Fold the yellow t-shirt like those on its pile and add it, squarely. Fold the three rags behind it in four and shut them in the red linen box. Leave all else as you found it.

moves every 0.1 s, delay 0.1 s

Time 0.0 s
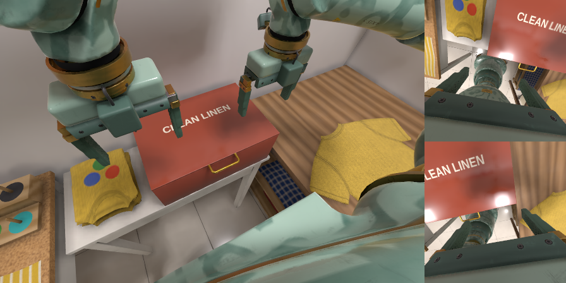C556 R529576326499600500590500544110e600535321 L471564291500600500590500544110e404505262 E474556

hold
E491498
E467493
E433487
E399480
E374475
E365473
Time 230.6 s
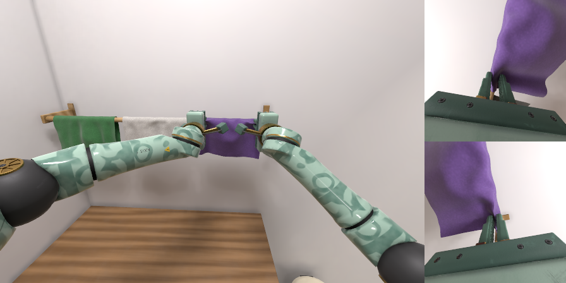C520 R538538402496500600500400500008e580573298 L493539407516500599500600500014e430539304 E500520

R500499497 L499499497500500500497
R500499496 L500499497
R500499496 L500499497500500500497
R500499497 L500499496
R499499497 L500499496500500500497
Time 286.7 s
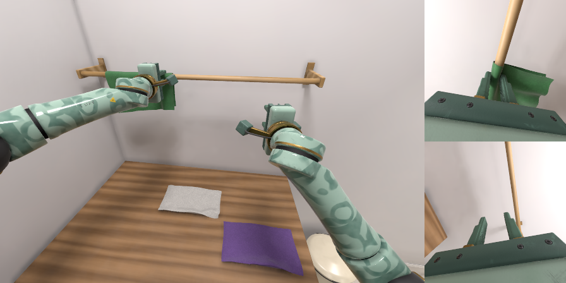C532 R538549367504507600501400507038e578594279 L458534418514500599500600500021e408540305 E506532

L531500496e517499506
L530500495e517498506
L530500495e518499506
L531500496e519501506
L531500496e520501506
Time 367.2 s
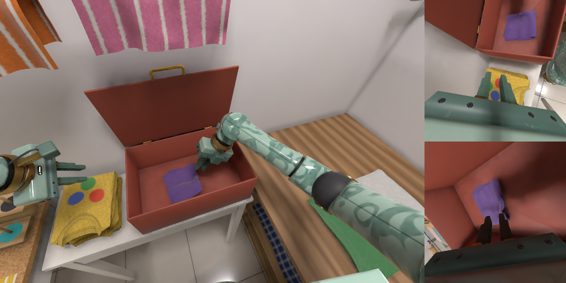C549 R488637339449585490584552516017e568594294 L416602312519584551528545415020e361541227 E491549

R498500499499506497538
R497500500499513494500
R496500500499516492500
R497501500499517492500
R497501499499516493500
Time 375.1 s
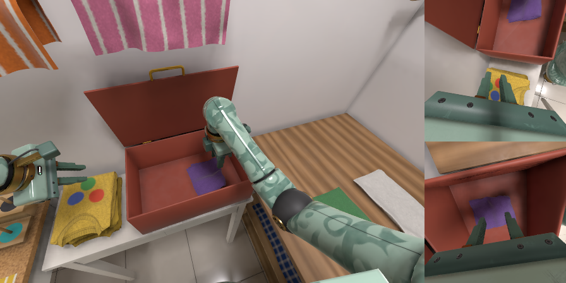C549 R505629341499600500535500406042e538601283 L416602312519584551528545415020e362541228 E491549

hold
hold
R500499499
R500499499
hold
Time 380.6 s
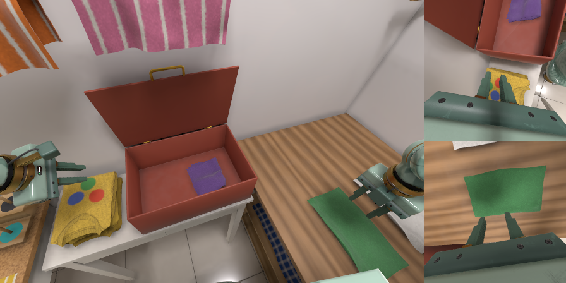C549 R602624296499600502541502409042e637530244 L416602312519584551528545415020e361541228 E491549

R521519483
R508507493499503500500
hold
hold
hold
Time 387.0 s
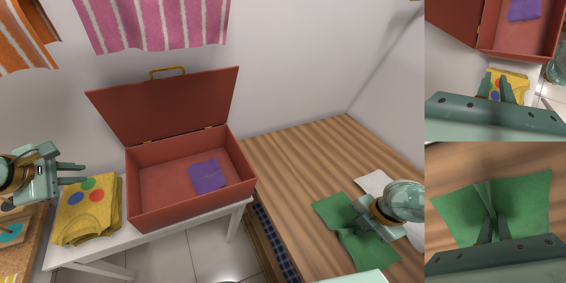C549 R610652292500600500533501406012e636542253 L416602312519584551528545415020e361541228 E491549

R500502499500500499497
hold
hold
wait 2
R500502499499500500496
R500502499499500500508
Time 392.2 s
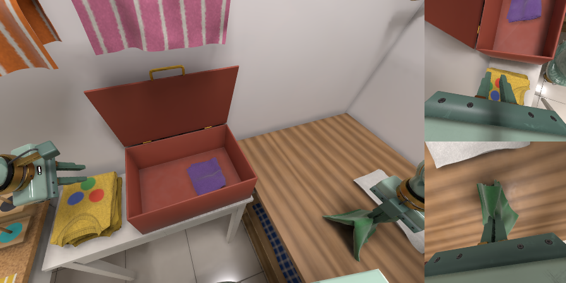C549 R609626292500600500533500406003e636527241 L416602312519584551528545415020e361541227 E491549

R498478501
R498478501
R497478501
R497478501
R497479501
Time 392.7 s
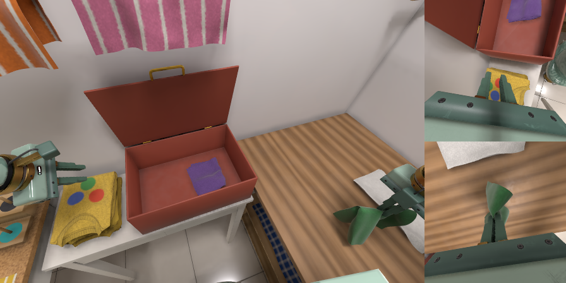C549 R608614292500600500533500406003e635522237 L416602312519584551528545415020e361541227 E491549

R499487500
hold
R500499500
hold
hold
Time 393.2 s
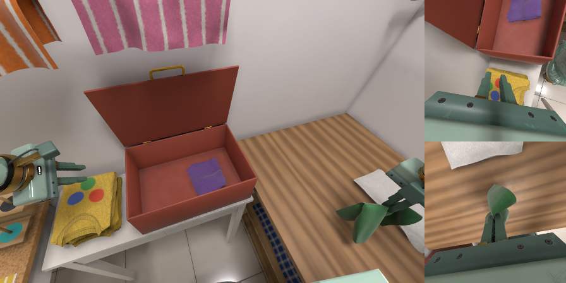C549 R607611292500600500533500406003e635521235 L416602312519584551528545415020e361541227 E491549

hold
hold
hold
hold
hold
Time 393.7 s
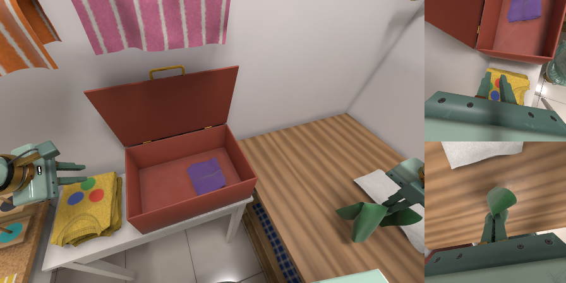C549 R607611292500600500533500406003e635521235 L416602312519584551528545415020e361541227 E491549

hold
hold
hold
hold
R499499500500499500500
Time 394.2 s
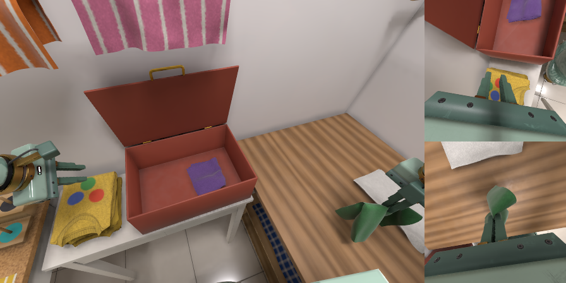C549 R607611292500600500533500406003e635521235 L416602312519584551528545415020e361541227 E491549

R494496504503494502500e501503496
R489491509506489505500
R485489511507487506500
R484489511507487506500
R483489511507486506500
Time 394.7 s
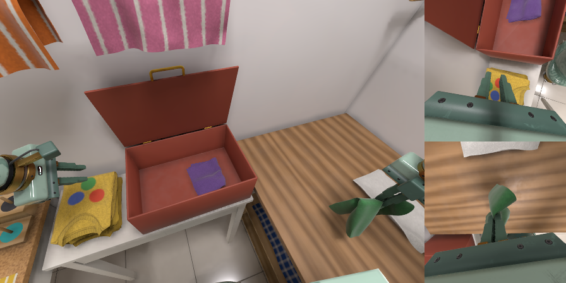C549 R602608296494600507547509412003e635522234 L416602312519584551528545415020e361541228 E491549

R482489512507486506500
R481490512507486506500
R480490512507486505500
R479489512507486506500
R479489512507486506500
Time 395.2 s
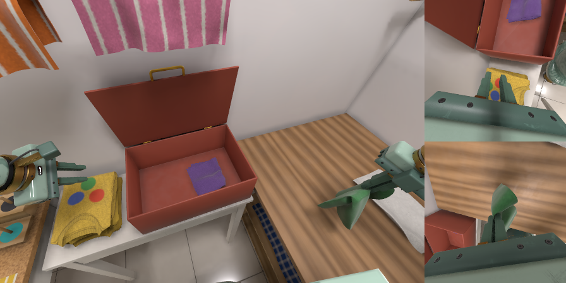C549 R592602303479596517567527431003e636524234 L416602312519584551528545415020e361541228 E491549

R479490513507487506500
R478490513507487506500
R477490512506486506500e502513509
R476489512504486507500
R476489512503486508500
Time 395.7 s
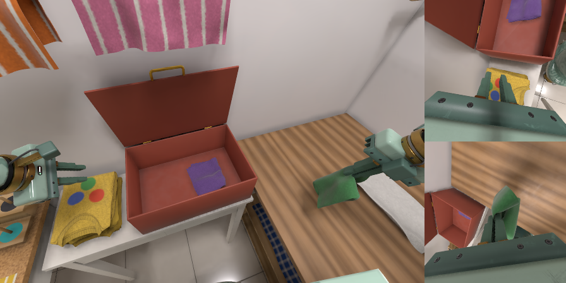C549 R580596309464591520578541453003e637529238 L416602312519584551528545415020e361541227 E491549

R475489513503486509500
R474489513503486509500
R473488513502486509500
R473489513502486508500
R471490514503486508500
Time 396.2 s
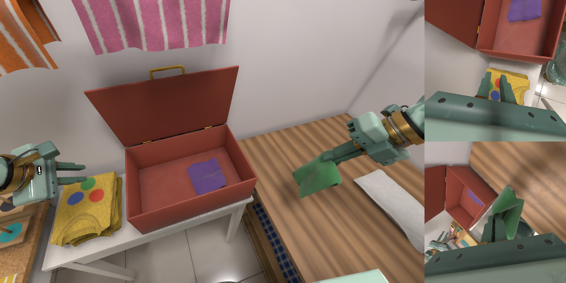C549 R567590316447584513580555475003e636536250 L416602312519584551528545415020e361541227 E491549

R470490513503486508500
R470491512502486509500
R469493512502486509500
R468494512503486508500
R466496511502489506500
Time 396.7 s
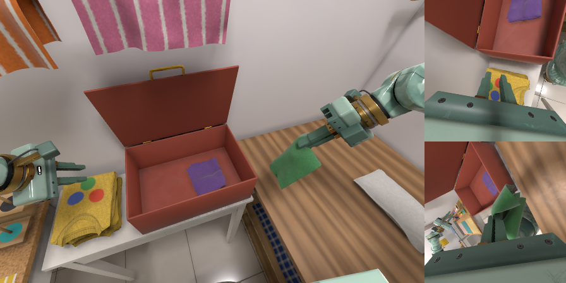C549 R551586323433575500575567498003e632544266 L416602312519584551528545415020e361541227 E491549

R465497510501492505500
R463498509500493504500
R461498509500493504500e480512532
R459498509500493504500e477510533
R457498508500493504500
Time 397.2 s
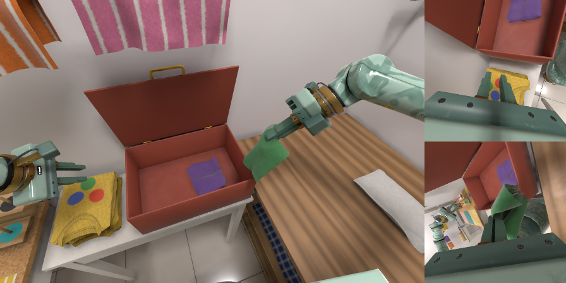C549 R531585328428569491569572508003e622552283 L416602312519584551528545415020e361541227 E491549

R456499507500494503500
R458499507500494503500
R473499504
R490499501
hold
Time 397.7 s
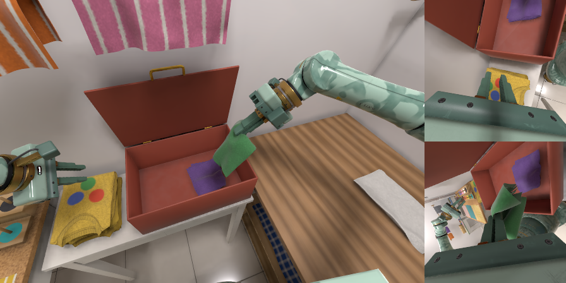C549 R515585331427566484565575513003e611556295 L416602312519584551528545415020e362541227 E491549

hold
hold
hold
hold
hold
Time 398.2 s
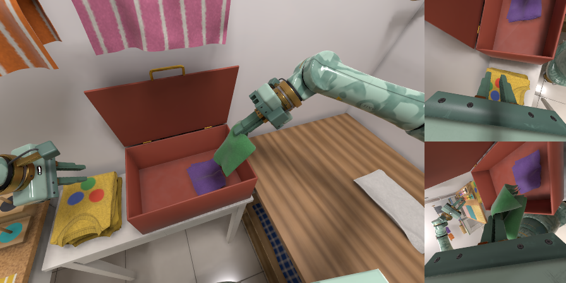C549 R515585331427566484565575513003e611556295 L416602312519584551528545415020e361541227 E491549

hold
hold
hold
hold
hold
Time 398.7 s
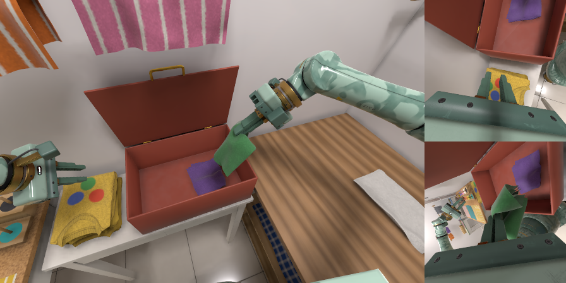C549 R515585331427566485565575513003e611556295 L416602312519584551528545415020e361541227 E491549

hold
hold
hold
hold
hold
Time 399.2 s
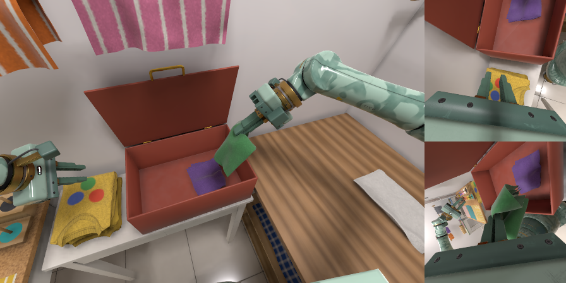C549 R515585331427566485565575513003e611556295 L416602312519584551528545415020e361541227 E491549

hold
hold
hold
hold
hold
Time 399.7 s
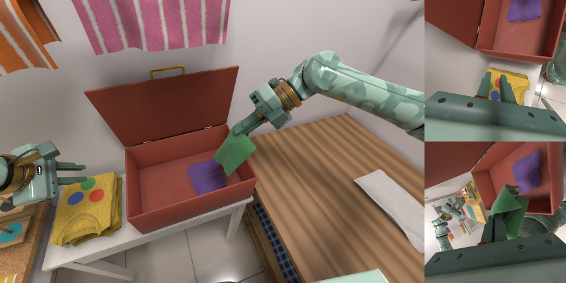C549 R515585331427566485565575513003e611556295 L416602312519584551528545415020e361541227 E491549

hold
hold
hold
hold
hold
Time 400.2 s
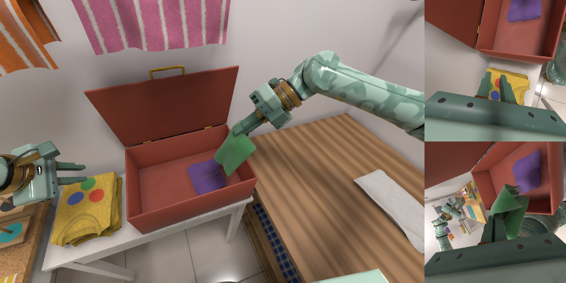C549 R515585331427566485565575513003e611556295 L416602312519584551528545415020e361541227 E491549

hold
hold
hold
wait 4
R483502499
R466504497
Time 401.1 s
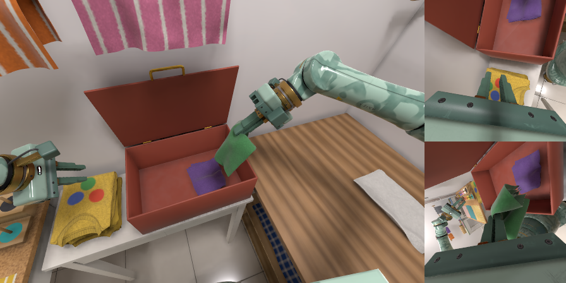C549 R515585331427566485565575513003e610556296 L416602312519584551528545415020e361541227 E491549

R458507497
R459509497
R461510497
R462512496
R463513496
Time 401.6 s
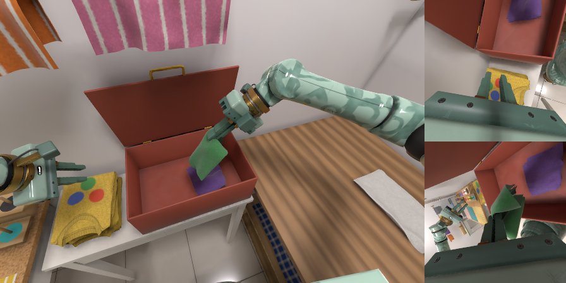C549 R494589330427566484565575513003e595561305 L416602312519584551528545415020e361541227 E491549

R463515496
R465515496
R466516496
R467517496
R468518496
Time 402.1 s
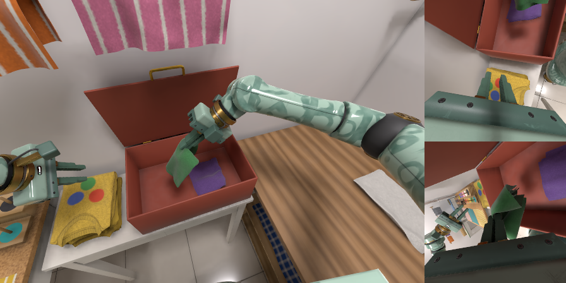C549 R475597328427566484565575513003e580566309 L416602312519584551528545415020e361541227 E491549

R469520496
R471521496501500500500
R471523496
R472526496
R473529496
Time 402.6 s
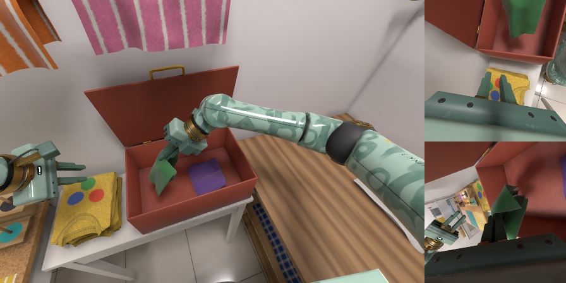C549 R459608326427566484565575514003e566573309 L416602312519584551528545415020e361541227 E491549

R475531496
R476532495
R478531495
R486519497
R495507499
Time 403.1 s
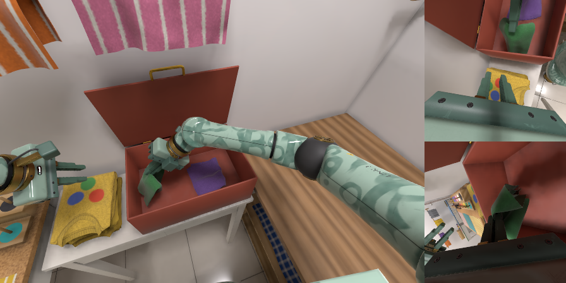C549 R448623324427566484565575514003e554579306 L416602312519584551528545415020e361541227 E491549

R501501500
hold
hold
hold
hold
